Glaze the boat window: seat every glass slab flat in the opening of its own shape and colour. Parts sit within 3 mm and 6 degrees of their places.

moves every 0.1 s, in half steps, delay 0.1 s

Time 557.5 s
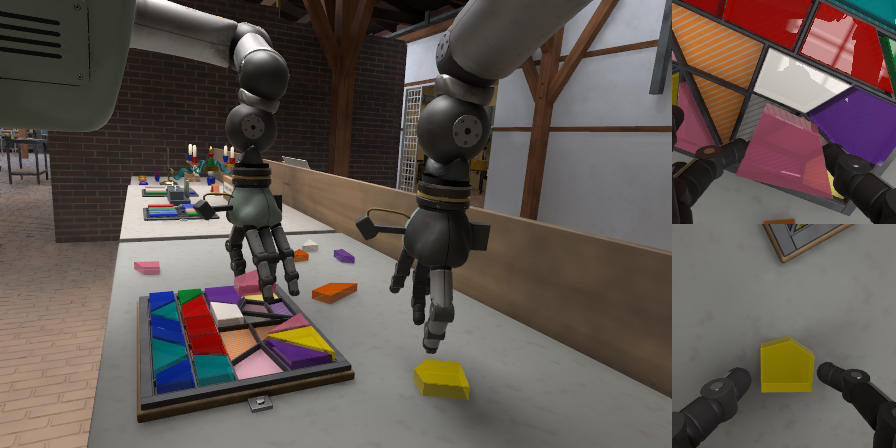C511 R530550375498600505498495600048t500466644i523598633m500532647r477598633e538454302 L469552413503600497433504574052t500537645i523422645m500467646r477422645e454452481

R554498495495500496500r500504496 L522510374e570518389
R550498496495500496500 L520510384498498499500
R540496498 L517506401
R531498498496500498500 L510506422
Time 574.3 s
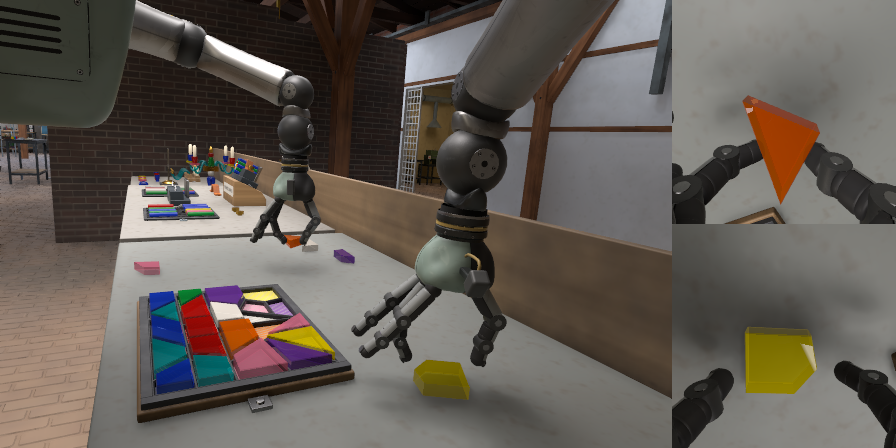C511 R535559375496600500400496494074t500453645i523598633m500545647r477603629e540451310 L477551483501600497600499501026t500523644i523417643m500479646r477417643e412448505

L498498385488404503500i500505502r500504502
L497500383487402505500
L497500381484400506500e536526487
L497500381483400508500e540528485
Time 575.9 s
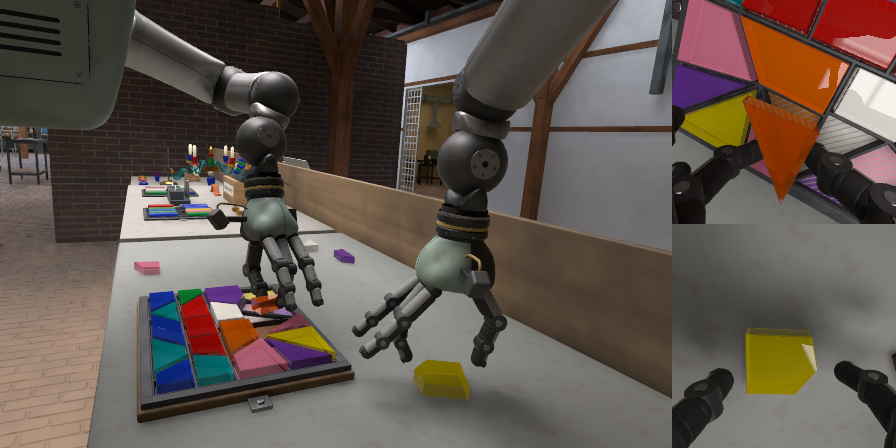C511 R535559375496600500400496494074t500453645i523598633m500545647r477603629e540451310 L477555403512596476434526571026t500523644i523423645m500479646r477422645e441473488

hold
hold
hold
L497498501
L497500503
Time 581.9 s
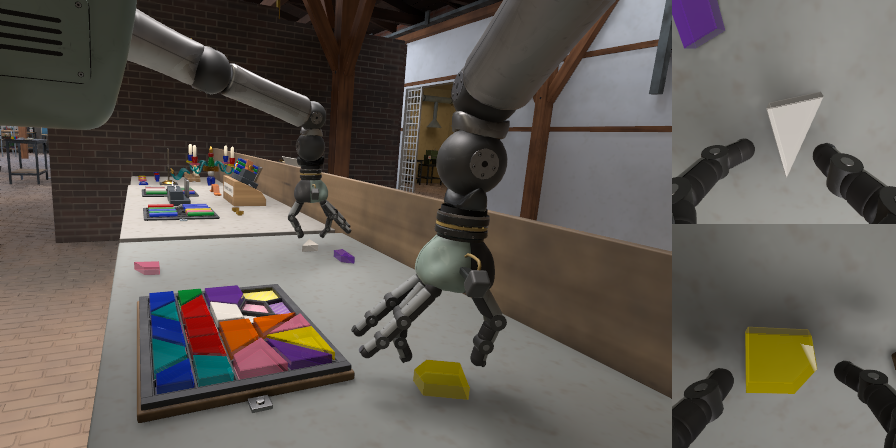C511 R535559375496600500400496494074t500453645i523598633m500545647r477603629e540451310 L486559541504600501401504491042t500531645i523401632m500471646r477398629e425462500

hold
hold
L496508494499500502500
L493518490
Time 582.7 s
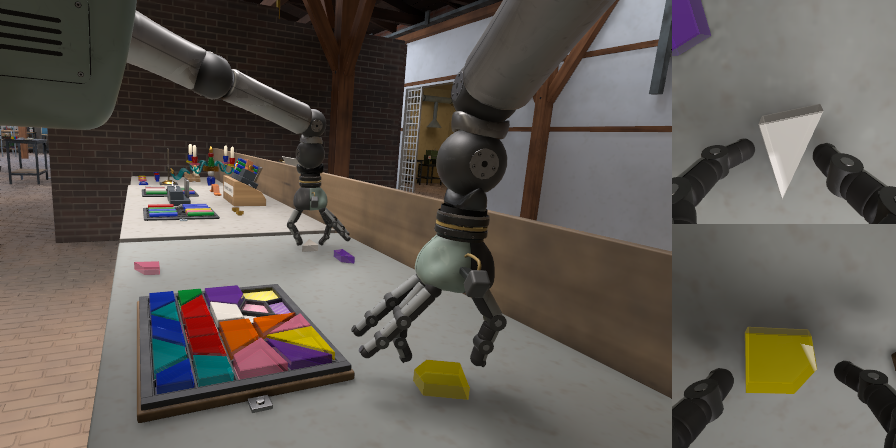C511 R535559375496600500400496494074t500453645i523598633m500545647r477603629e540451310 L485565540503600500401503491042t500530645i523400631m500471646r477398629e426464499

L497504497t500489500m500511500
Lt500498500m500503500r500500501
Lt500495499i500503502m500508498r500503503
Lt500492497i500506505m500513495r500506505
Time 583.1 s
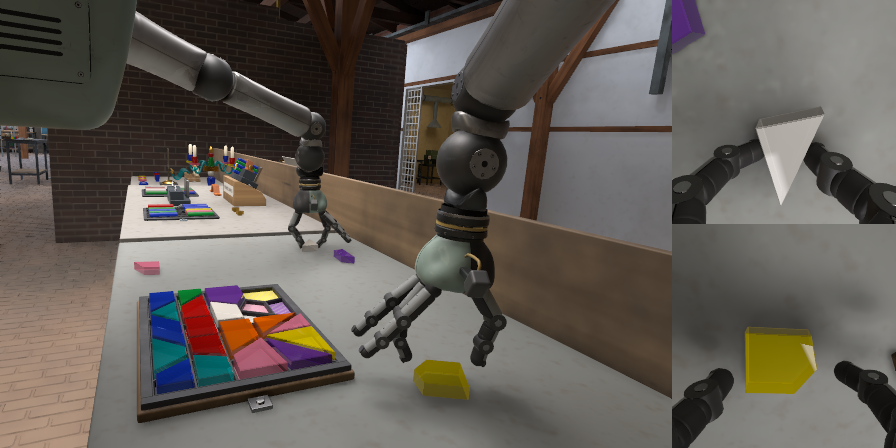C511 R535559375496600500400496494074t500453645i523598633m500545647r477603629e540451310 L485566540504600500401504491027t500523645i523398629m500479647r477397629e427466499

Lt500495499i500506505m500508498r500506505
Li500506505m500505499r500506505
Li500506505r500506505
Lt500495499i500507505m500506498r500507505
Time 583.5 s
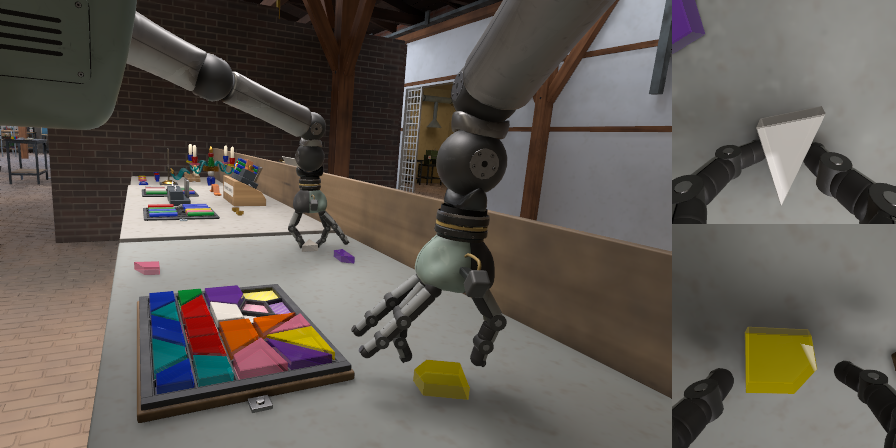C511 R535559375496600500400496494074t500453645i523598633m500545647r477603629e540451310 L485566540504600500401504491025t500522644i523404635m500480646r477404635e427466499

L497496497i500506504m500507498r500506504
Lt500495499i500503502m500508498
Li500504502r500505503
L497496497t500494498i500504503r500506503
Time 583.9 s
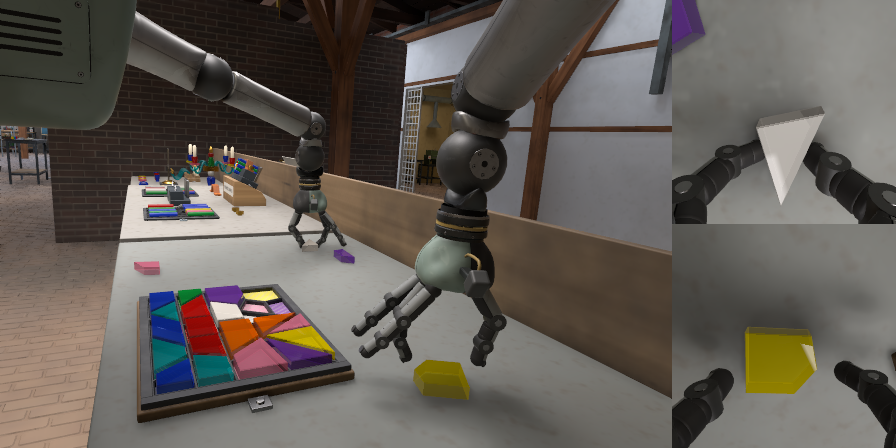C511 R535559375496600500400496494074t500453645i523598633m500545647r477603629e540451310 L485566540504600500401504491024t500522645i523410639m500480646r477410639e427466499

Li500505503m500509497r500506503
Lt500493498i500504502r500505503
L497490497i500501500m500510497r500506503
L497476497i500501501
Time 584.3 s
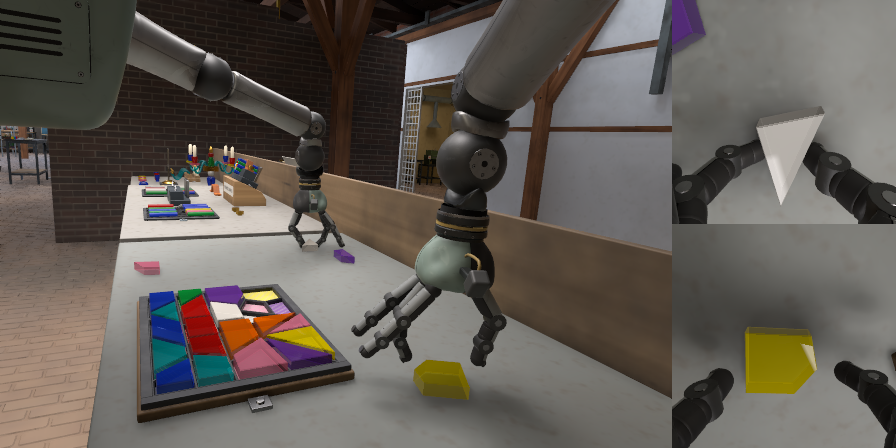C511 R535559375496600500400496494074t500453645i523598633m500545647r477603629e540451310 L485566540504600500401504491024t500522645i523416643m500480646r477417643e426465499

L497460497t500493498i500503501m500511497
L497446497i500503502r500502501
L496444485500504500500t500493498i500500499m500510497
L495456467497510501500t500492497i500501500m500511496
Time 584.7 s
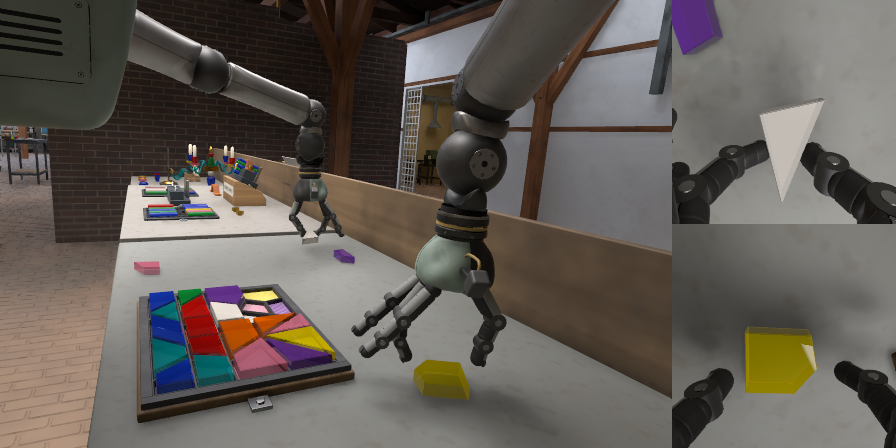C511 R535559375496600500400496494074t500453645i523598633m500545647r477603629e540451310 L485557539504600500400504491020t500520644i523418644m500483646r477421645e424461501

L494470439496520500500t500491497m500513495r500501500e477476514
L493480407496532500500i500504502e466472513
L488486383493538501500t500490497i500504502m500514495e467480510
L487490374491542500500e480480506
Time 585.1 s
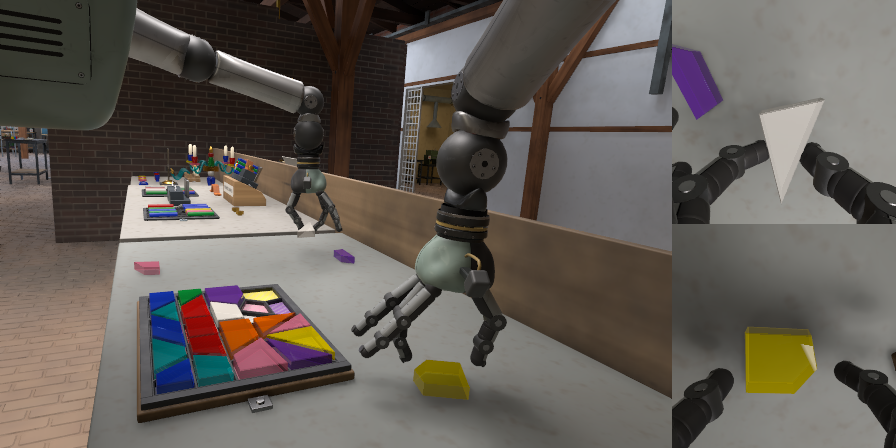C511 R535558376496600500400496494074t500453645i523598633m500545647r477603629e540451310 L484551524503600497401503510019t500520644i523420644m500483646r477423645e415455504

L487498370491546500500e488486501
L488498368492546499500e497498503
L488498368490546498500e504500500
L487498370490544498500
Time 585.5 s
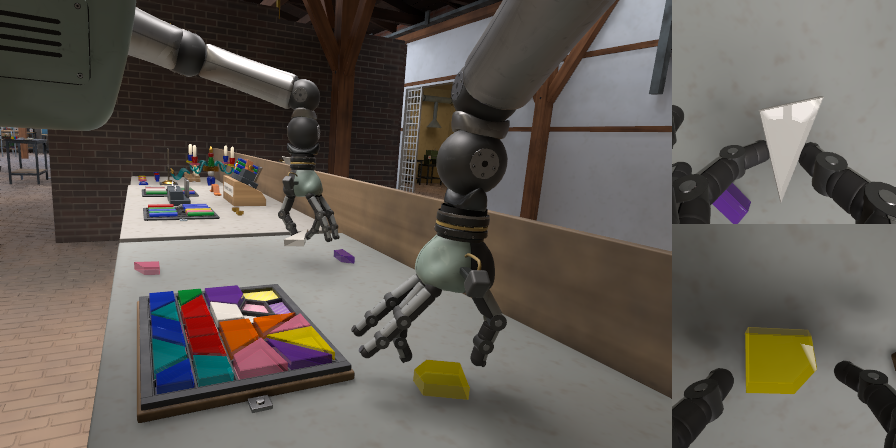C511 R535558375496600500400496494074t500453645i523598633m500545647r477603629e540451310 L481551496501600491409505542018t500519644i523422645m500483646r477423645e411452506

L487500370490544498500
L487500370491546496500
L488498368489546495500
L489498371490544493500e538510488
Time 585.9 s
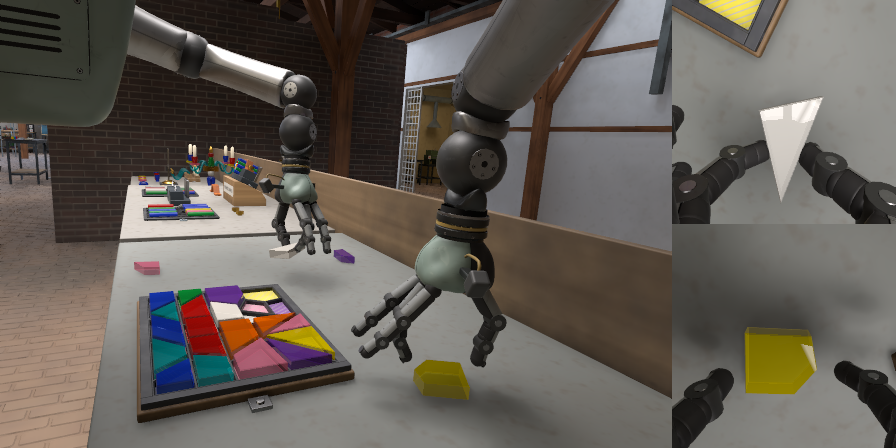C511 R535559375496600500400496494074t500453645i523598633m500545647r477603629e540451310 L478551467499599484429511570018t500519644i523422645m500483646r477423645e414454505

L489502371490544493500e547512483
L486504372490544493500e553512479
L486508372488544493500e552524477
L486512372489544491500e554538471
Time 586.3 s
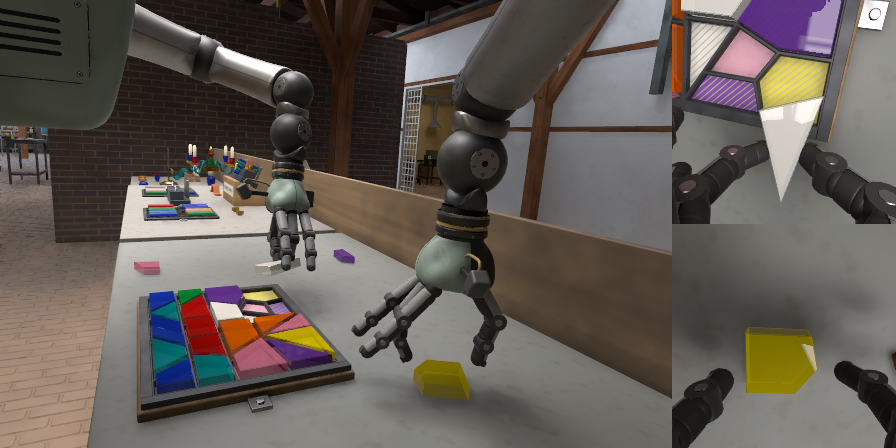C511 R535559375496600500400496494074t500453645i523598633m500545647r477603629e540451310 L476552438497597477458520588018t500519644i523422645m500483646r477423645e423456501

L490510384489538491500
L489508401491532492500
L492506429494524493500
L494502463497512497500
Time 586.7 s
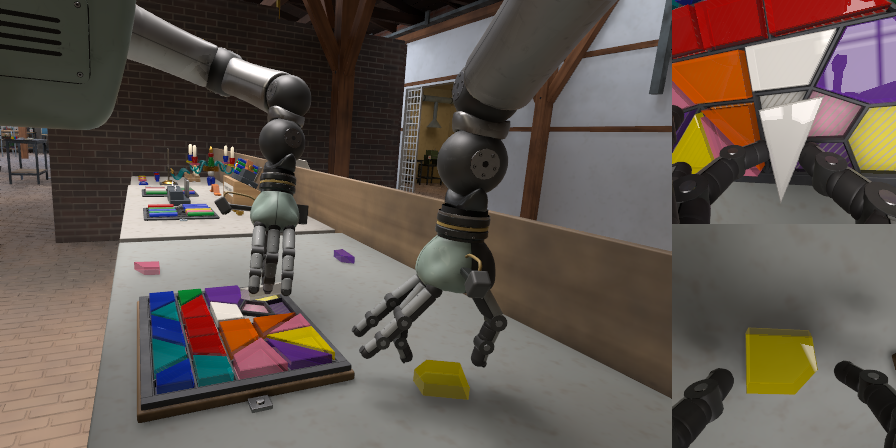C511 R535559375496600500400496494074t500453645i523598633m500545647r477603629e540451310 L474554415496596471485528595018t500519644i523422645m500483646r477423645e435463494

L496500485498506499500
L497498497498502499500
hold
hold
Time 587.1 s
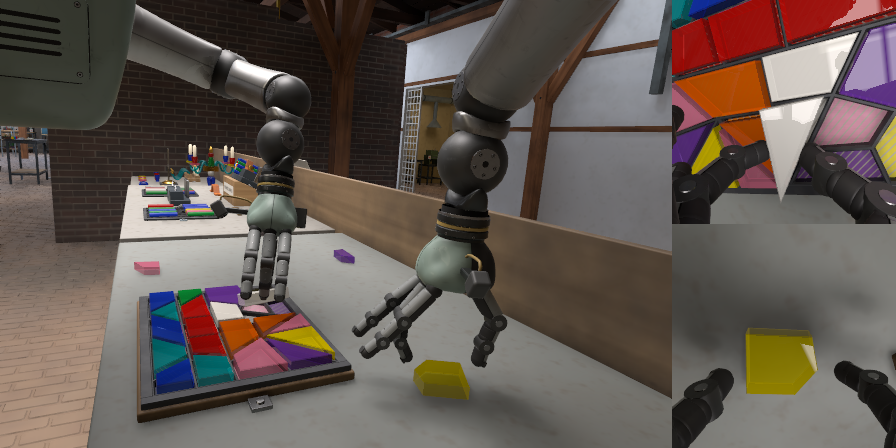C511 R535559375496600500400496494074t500453645i523598633m500545647r477603629e540451310 L473555411496595470489529595018t500519644i523422645m500483646r477423645e438465492

hold
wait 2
L499502502
L498502504
hold
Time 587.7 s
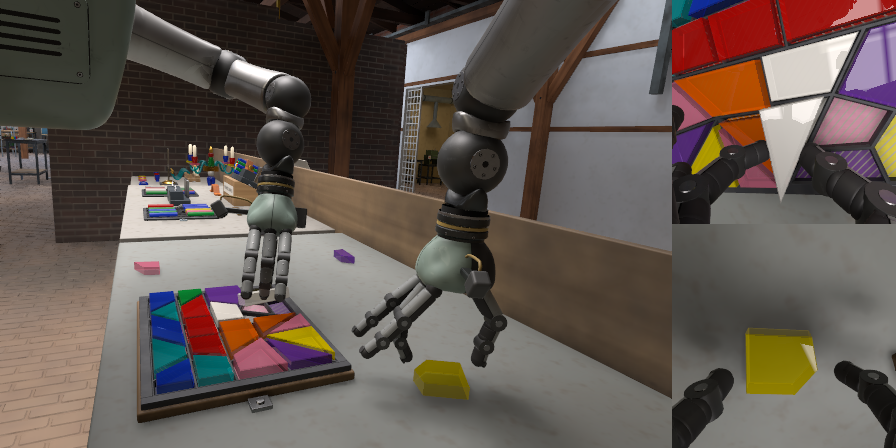C511 R535559375496600500400496494074t500453645i523598633m500545647r477603629e540451310 L474555411496595470489530595018t500519644i523422645m500483646r477423645e438465492

hold
hold
hold
L500496500501500503500
L503496499500502509500
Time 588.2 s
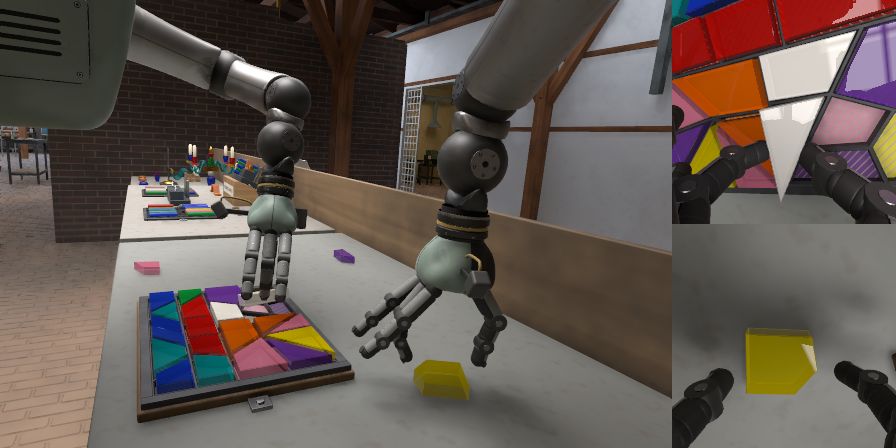C511 R535559375496600500400496494074t500453645i523598633m500545647r477603629e540451310 L473555412496595470489529595018t500519644i523422645m500483646r477423645e438465492

L505496498503504514500
L507498499503504519500
L507498499502504520500
L505498498502504520500e540486469
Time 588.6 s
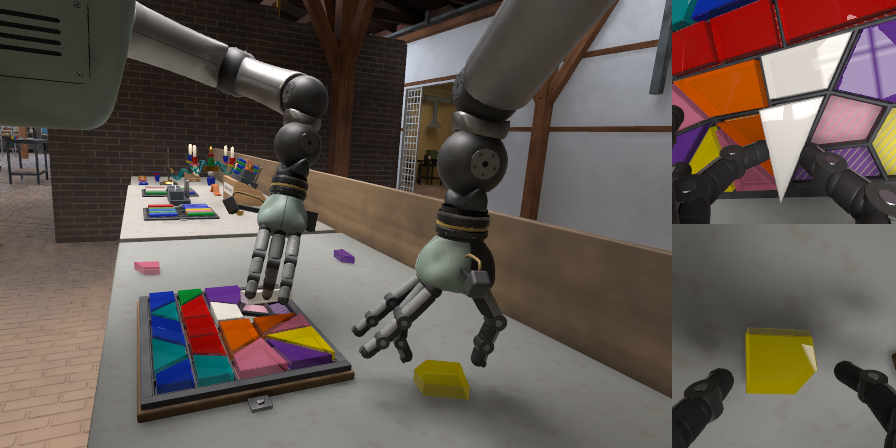C511 R535559375496600500400496494074t500453645i523598633m500545647r477603629e540451310 L475555412484594472488527596018t500519644i523422645m500483646r477423645e443464489

L504498500502504516500e536478472
L503498499502502510500
L498498499500502504500e516486488
Le506488496
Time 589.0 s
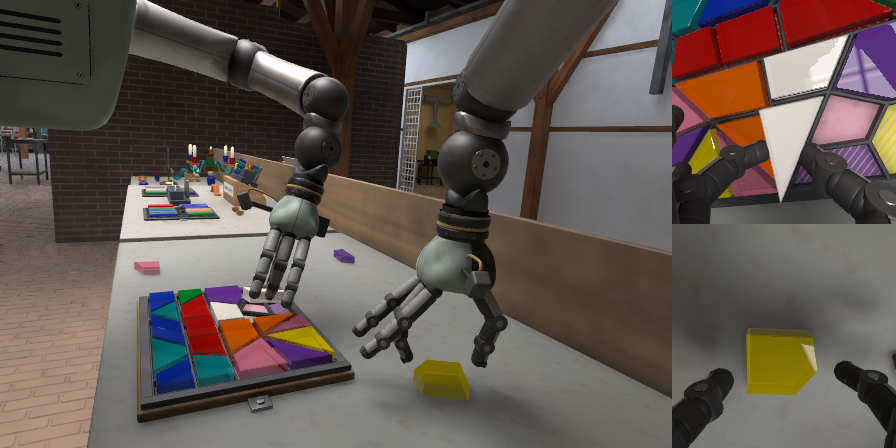C511 R535559375496600500400496494074t500453645i523598633m500545647r477603629e540451310 L476555411473593473487524596018t500519644i523422645m500483646r477423645e450461483

L497498501500500500500
hold
hold
L497508501
L497518501502500501500
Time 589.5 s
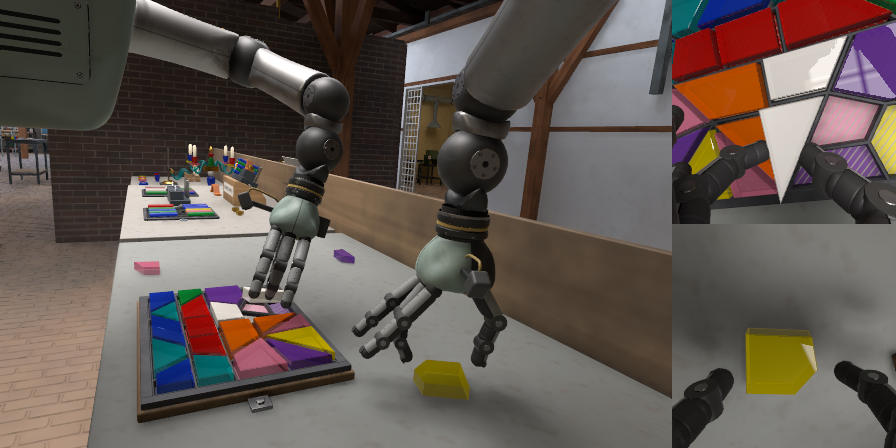C511 R535559375496600500400496494074t500453645i523598633m500545647r477603629e540451310 L476555411473592473487524596018t500519644i523422645m500483646r477423645e451459483

L497522501
L497520501
L496518500
L497512501t500493498m500511497
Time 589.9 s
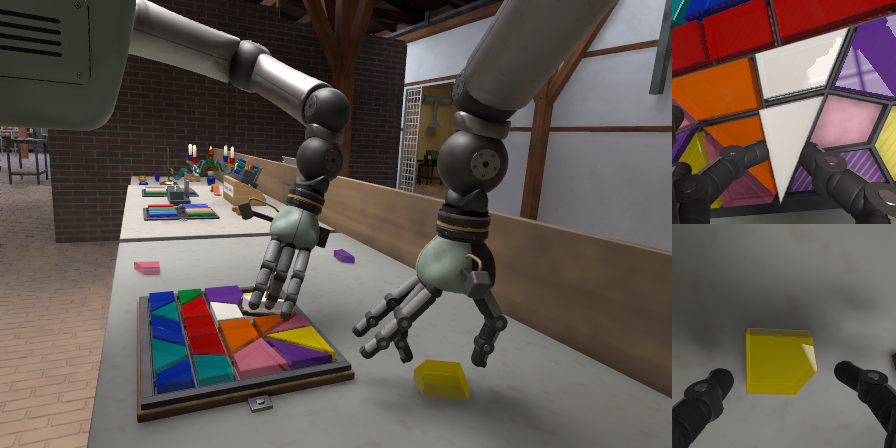C511 R535559375496600500400496494074t500453645i523598633m500545647r477603629e540451310 L476559412472592474487523596018t500519644i523422645m500483646r477423645e452462482

L497508501t500498499m500504499
Lt500501500m500499500
hold
Lt500501500m500499500
